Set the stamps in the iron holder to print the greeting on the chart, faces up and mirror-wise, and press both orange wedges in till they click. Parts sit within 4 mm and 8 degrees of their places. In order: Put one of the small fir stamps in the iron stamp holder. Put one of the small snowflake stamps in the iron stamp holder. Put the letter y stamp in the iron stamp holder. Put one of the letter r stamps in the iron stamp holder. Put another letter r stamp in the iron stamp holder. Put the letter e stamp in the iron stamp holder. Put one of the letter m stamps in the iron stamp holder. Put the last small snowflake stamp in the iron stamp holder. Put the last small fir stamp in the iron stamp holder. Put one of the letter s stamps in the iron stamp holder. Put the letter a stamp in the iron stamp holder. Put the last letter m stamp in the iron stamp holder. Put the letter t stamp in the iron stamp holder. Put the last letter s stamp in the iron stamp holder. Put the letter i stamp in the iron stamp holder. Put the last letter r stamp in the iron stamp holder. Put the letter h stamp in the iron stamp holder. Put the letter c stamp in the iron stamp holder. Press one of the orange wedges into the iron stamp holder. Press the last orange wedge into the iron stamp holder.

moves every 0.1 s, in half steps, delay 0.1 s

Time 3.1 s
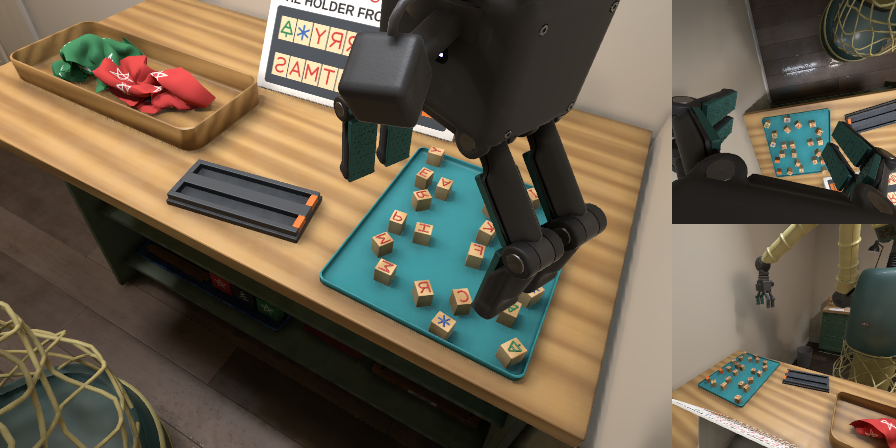C547 R522553306500600500446500584112e425433341

R565488603e522512506
R565490603e528512502
R563488601e530520514
R555490585
R541492568500500500500e524514504
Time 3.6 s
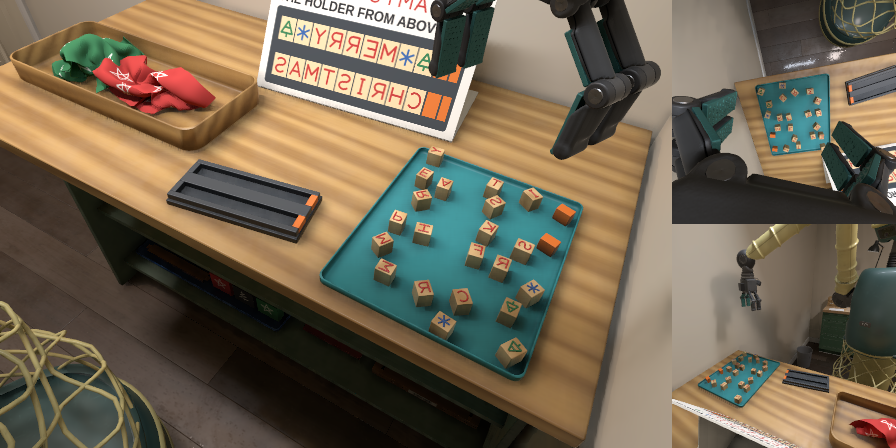C547 R539550333500600500446500584112e432439346

R530494546e520500482
R518496526
R510496516
R506496512
R504498506
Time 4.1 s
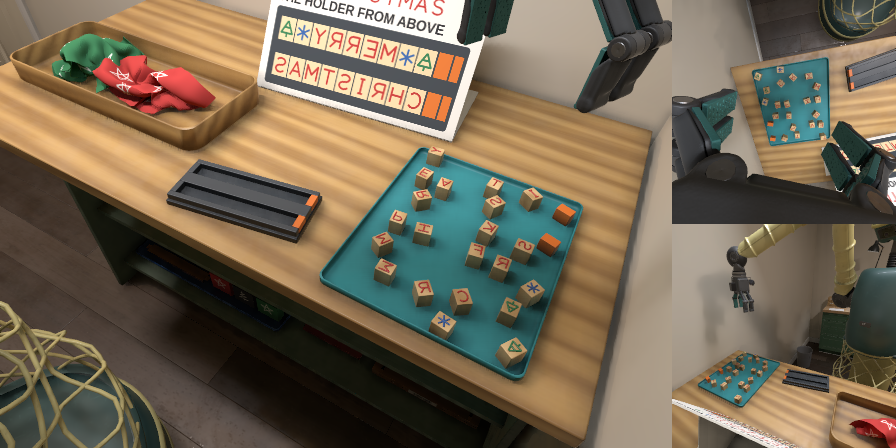C547 R544549341499600499446500584112e435440345

hold
hold
hold
R504512496500492502460
R512526490498482504460
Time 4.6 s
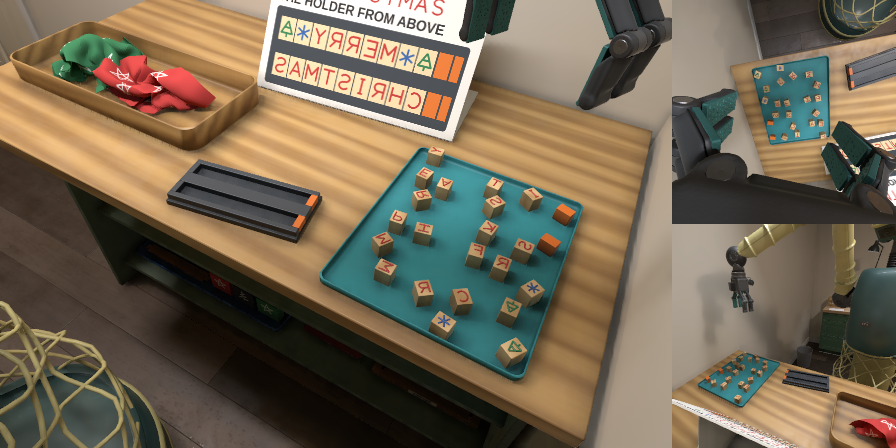C547 R544550341499600499444500583107e437440344

R522542486496468506460
R526554486492454508460
R524558486490442508468
R522560484488434508500e550530492
R520558486484432508500
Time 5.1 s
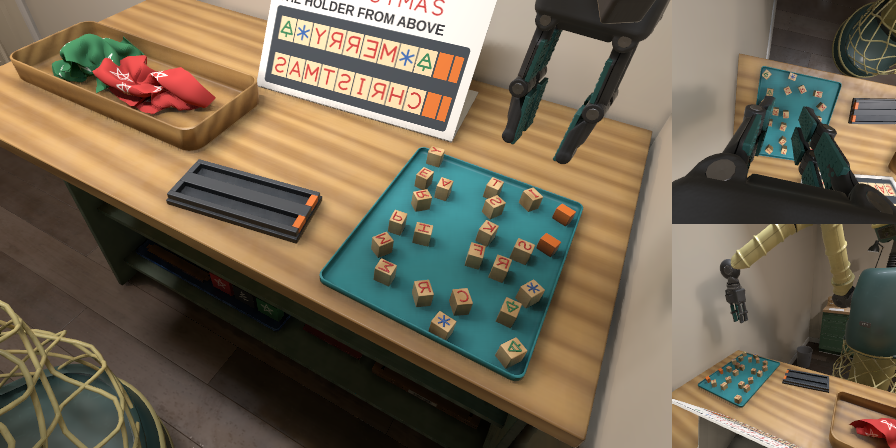C547 R551564337494599490412500548035e451446339

R518558488484432506500
R516554490484432502500
R514552490484432500500
R510554492482432498500
R510558494482432496500e504518524
